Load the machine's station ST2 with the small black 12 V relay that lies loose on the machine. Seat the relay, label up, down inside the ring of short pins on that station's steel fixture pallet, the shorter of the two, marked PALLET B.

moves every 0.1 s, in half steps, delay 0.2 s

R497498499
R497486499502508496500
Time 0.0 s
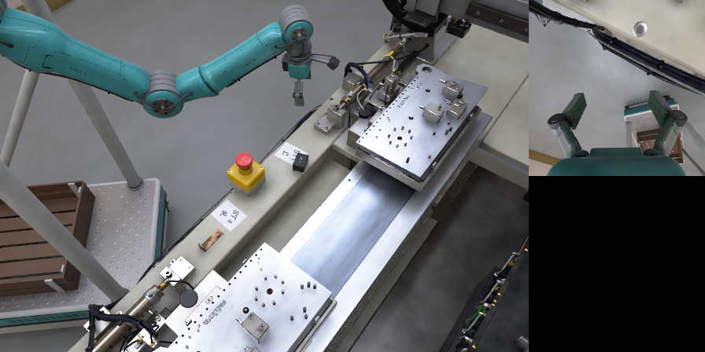C554 R515710475510599506475508404096

R496470501503518491494
R492448503506532481500
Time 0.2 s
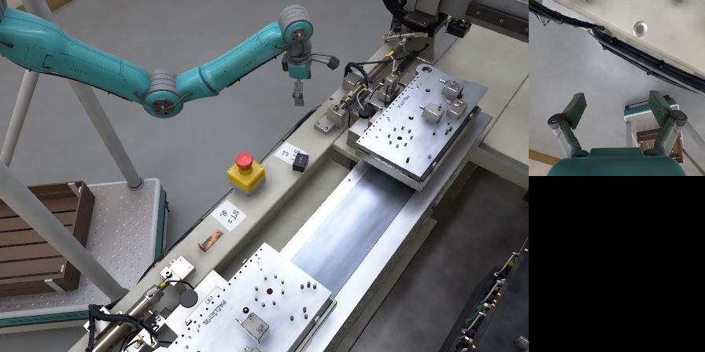C554 R515710475510599506474508404096

R491430504512546475489
R488416504518560470500
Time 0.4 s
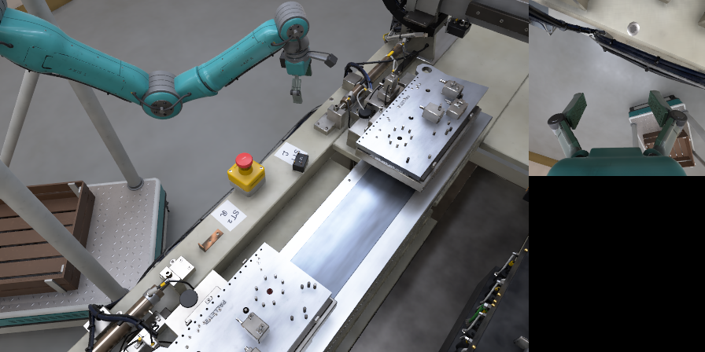C554 R515706475515599506466511407096

R488412504524570469496
R487410502532574468500
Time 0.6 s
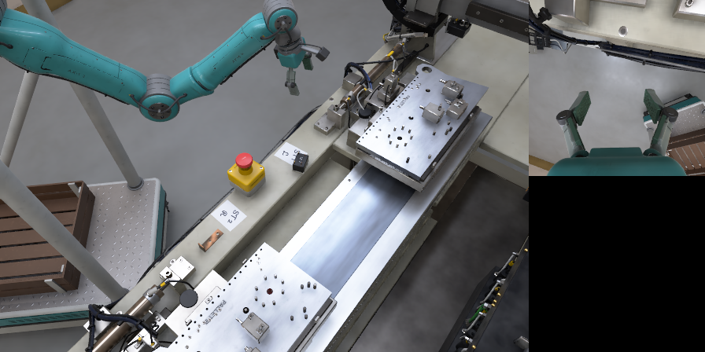C554 R514697476527596507450521416085

R488414496537574469495
R487420485543574470500
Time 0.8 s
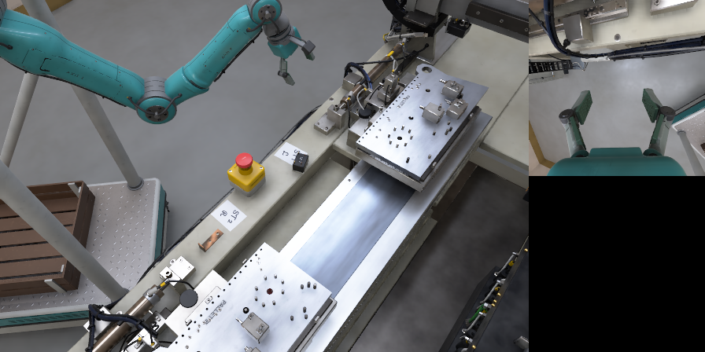C554 R513688476541591507433535435081

R486428473544574469495
R486444451547574470500
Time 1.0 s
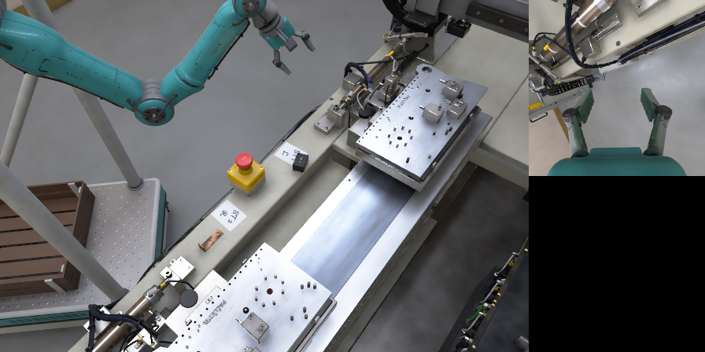C554 R511679475553584507423552462076

R483468427549574473500
R484498407551572479500
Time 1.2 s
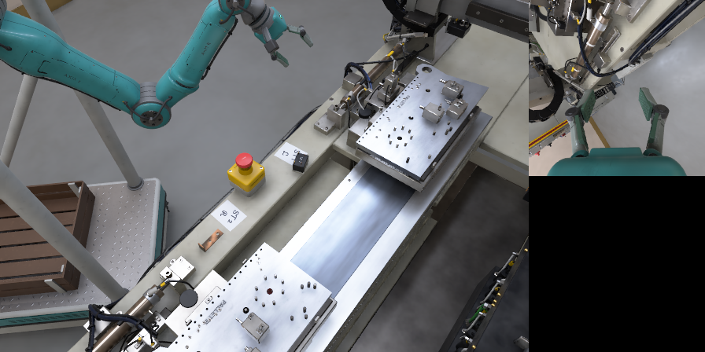C554 R510671472564576505424564494071

R487524400551570486497
R490540398549568490500
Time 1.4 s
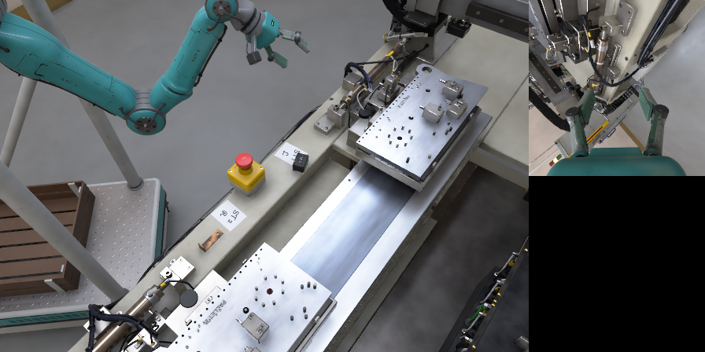C554 R508669463572570500433569527071

R490544398550568492500
R488538394549566490500
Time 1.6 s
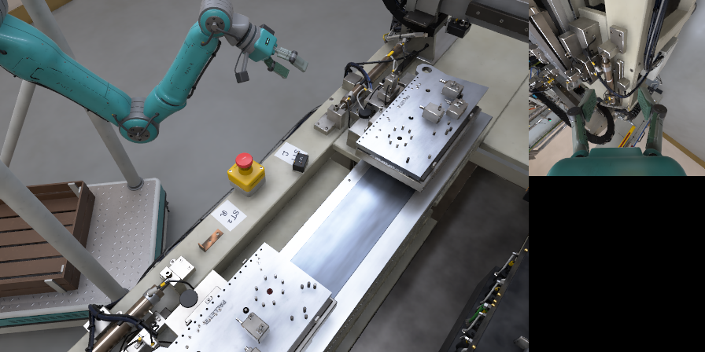C554 R507673452574567495447563556068

R485532394548564489497
R483524395547562487500
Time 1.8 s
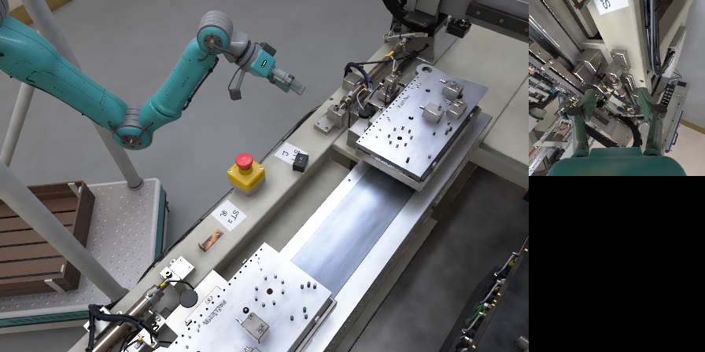C554 R506678440574567489466551579068

R484516397546562485500
R484506407541556486500
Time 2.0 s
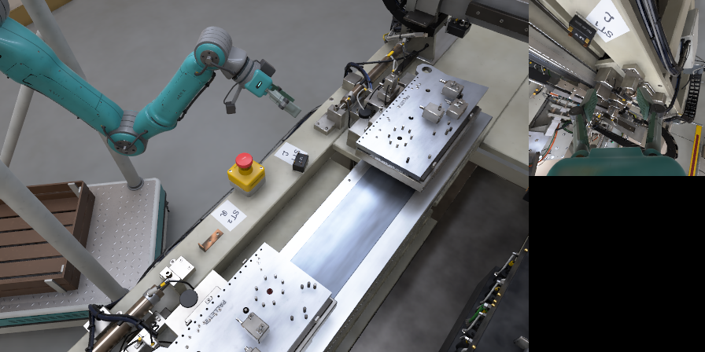C554 R505682429573566483488537592065

R485500423534546486500
R489498442526534489500
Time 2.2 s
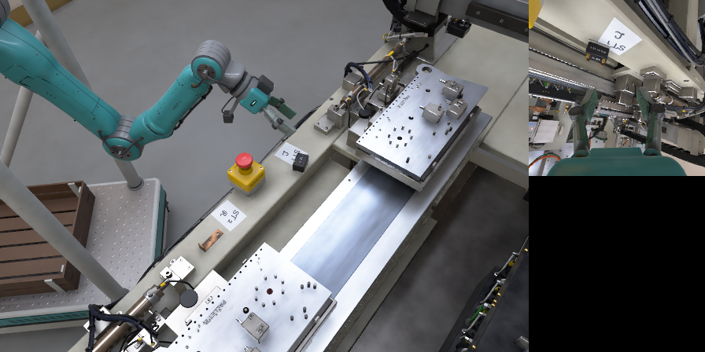C554 R503683418573565478512520597065

R492498460519524492497
R494496477509516496497
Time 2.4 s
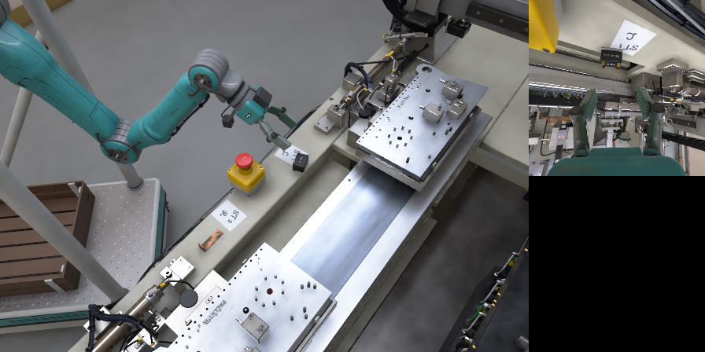C554 R502683410572565475527507596065

R495496493503506498497
R497498499500502500497
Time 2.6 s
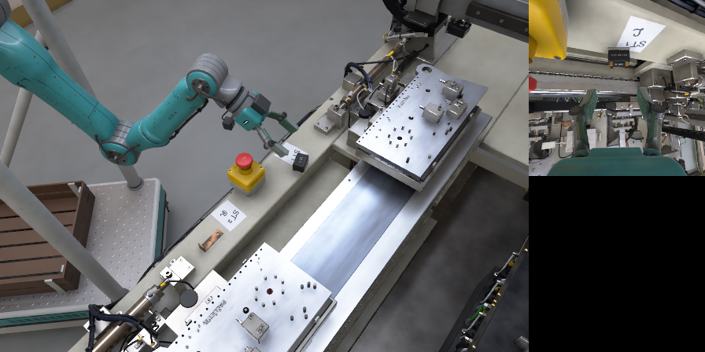C554 R501683406571564473535501594065

R497498499500500500500
hold
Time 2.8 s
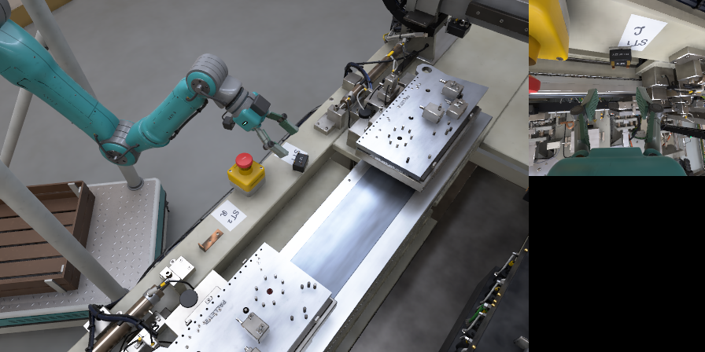C554 R501683405571564472536500593062

hold
hold
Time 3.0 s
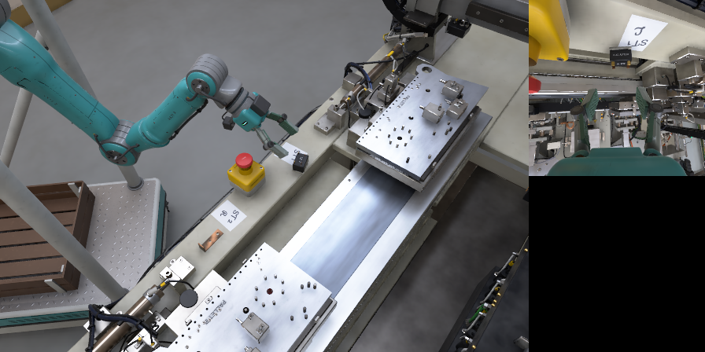C554 R501683405571564472536500593062

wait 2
R497496502
hold
R497496499
hold
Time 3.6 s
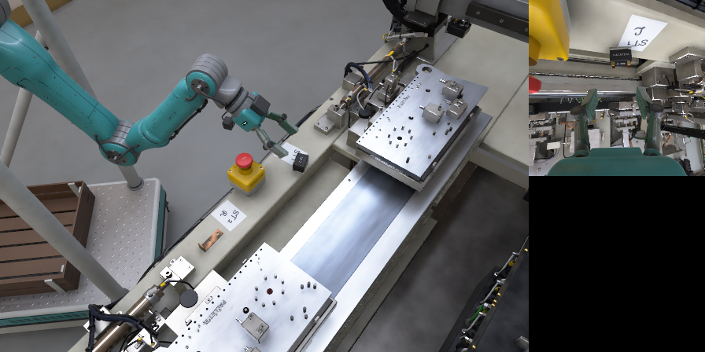C554 R501683406571564472536500593062

hold
hold
hold
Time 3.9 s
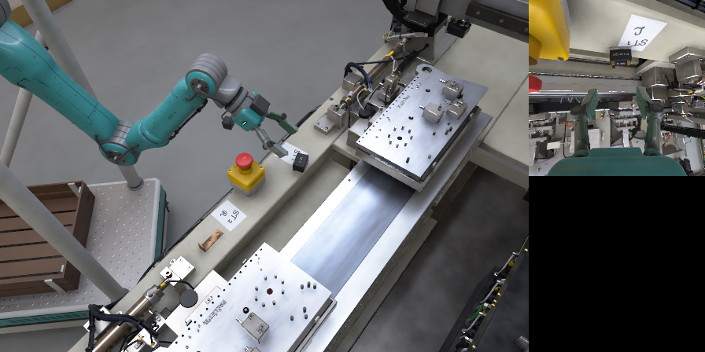C554 R501683406571564472536500593062

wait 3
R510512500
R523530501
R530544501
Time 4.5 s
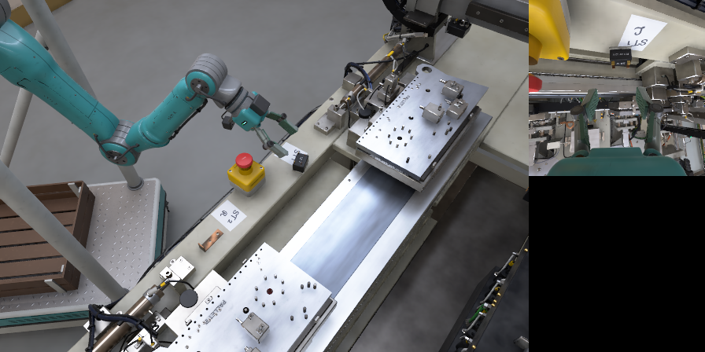C554 R501683406571564472536500593062

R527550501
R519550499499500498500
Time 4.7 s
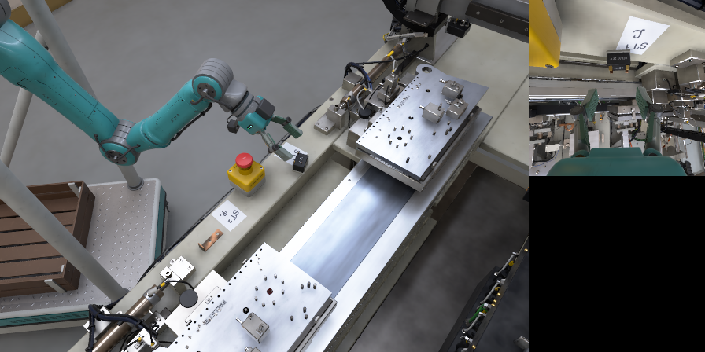C554 R504688406571565472536500593062

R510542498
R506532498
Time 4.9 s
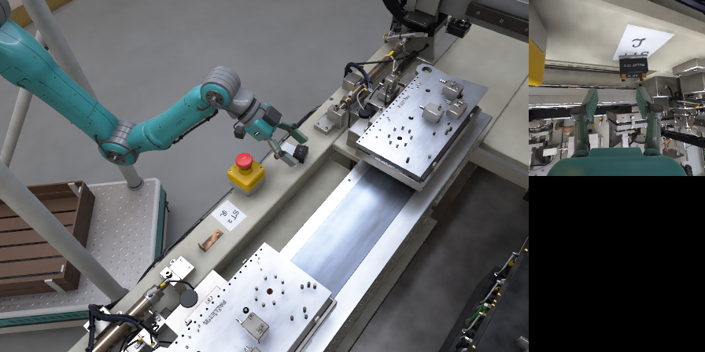C554 R508694406571565472536500593062

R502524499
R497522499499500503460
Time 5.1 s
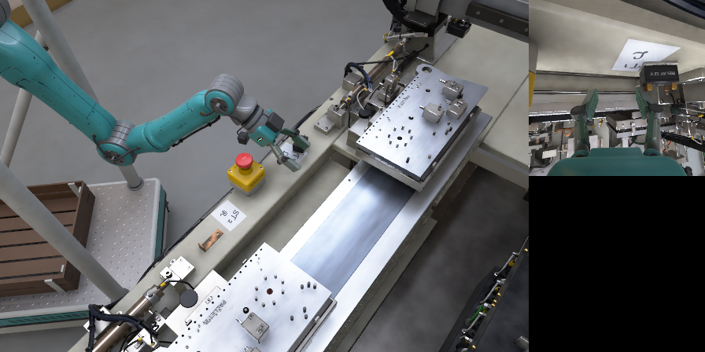C554 R509697405572564472537500593062

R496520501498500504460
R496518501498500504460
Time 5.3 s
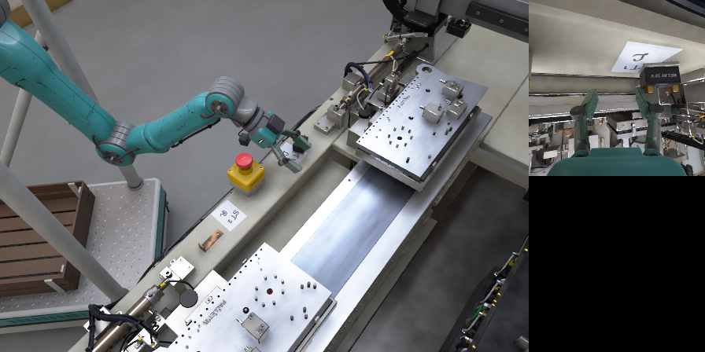C554 R509698405573563473537498593063

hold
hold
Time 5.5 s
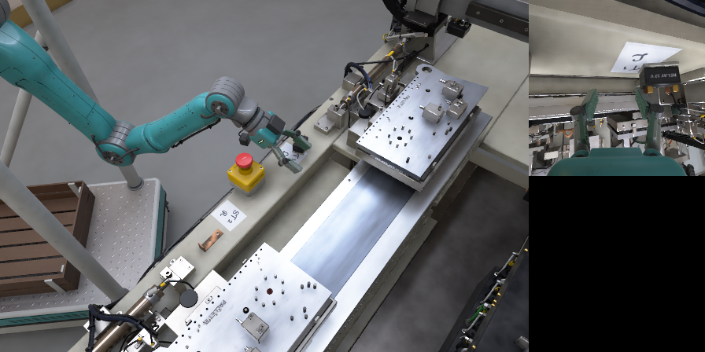C554 R509698405572563473537497593063

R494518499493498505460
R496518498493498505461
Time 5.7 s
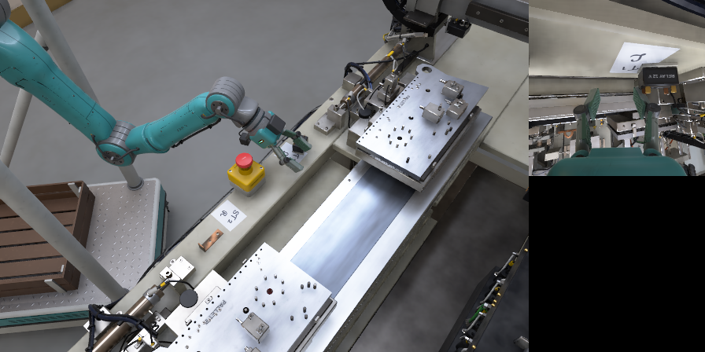C554 R509698406573563473537497593049

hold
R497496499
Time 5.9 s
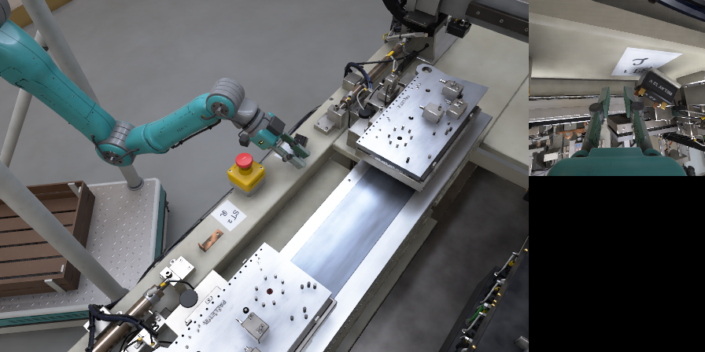C554 R509701405572564473537498593023

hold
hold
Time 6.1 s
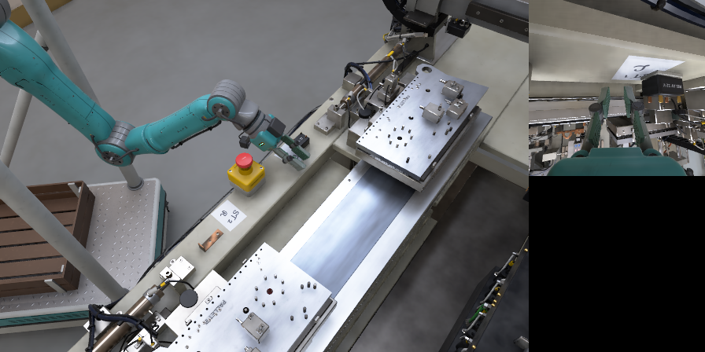C554 R509701405572564472537500593022

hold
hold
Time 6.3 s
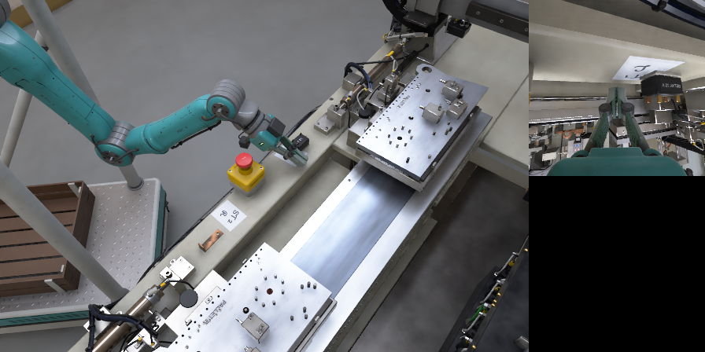C554 R509701405571564472537500593000

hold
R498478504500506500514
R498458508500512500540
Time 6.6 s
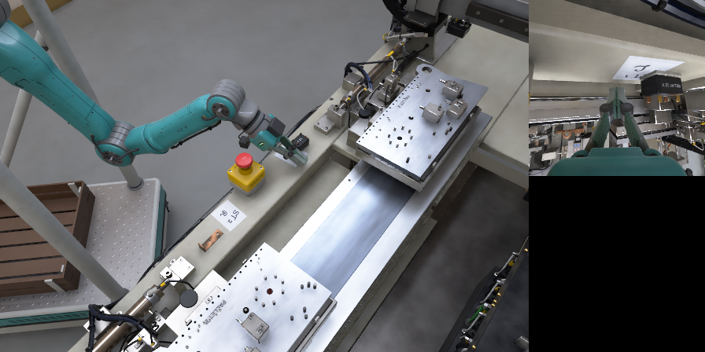C554 R509701405571564472536500593000

R496448519500522500540
R496446532500528500540
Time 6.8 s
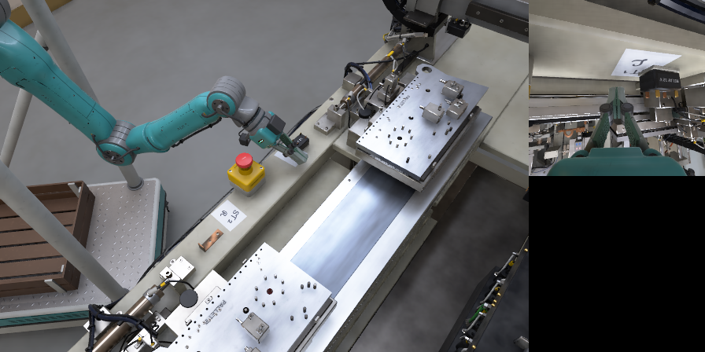C554 R509698406571564470539500592000

R494460548500532500540
R494478555500532500538
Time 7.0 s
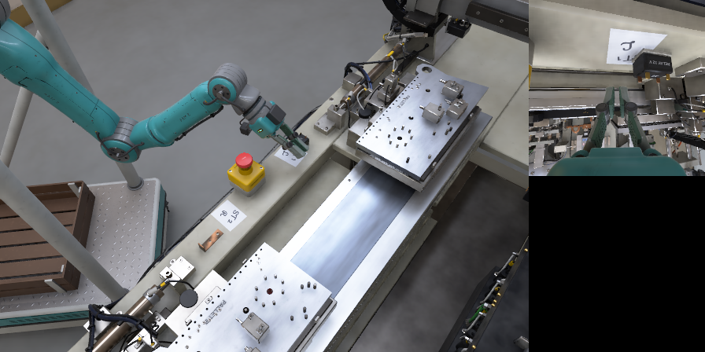C554 R509693408568564464547500588016

R495490552500528500500
R495494542500522500500
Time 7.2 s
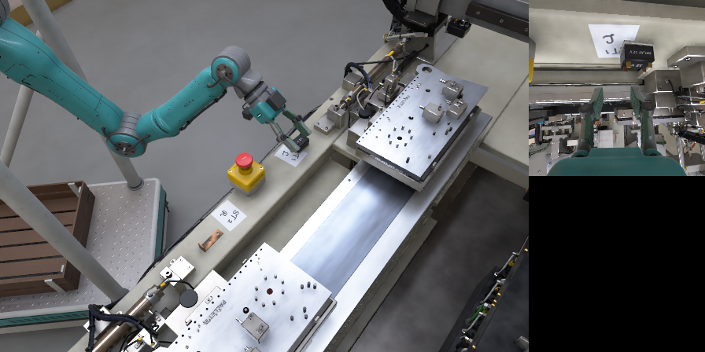C554 R508689414563564456557500582053

R494494531500514500500
R496496519500510500500
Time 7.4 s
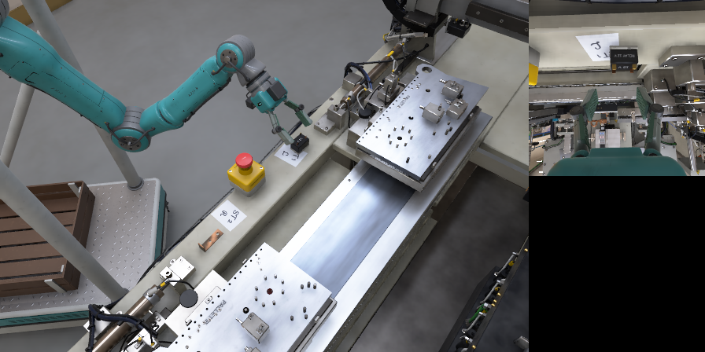C554 R508688419558564450565500576063

R497498509
hold
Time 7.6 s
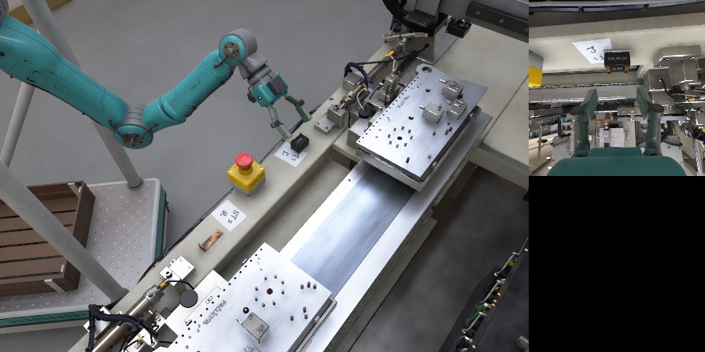C554 R507688422556564447569500573063

hold
hold
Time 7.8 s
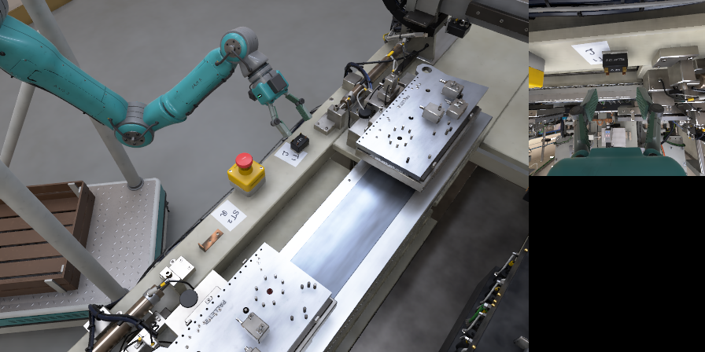C554 R507688423555564446570500572063

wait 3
R499496496
hold
R499498498
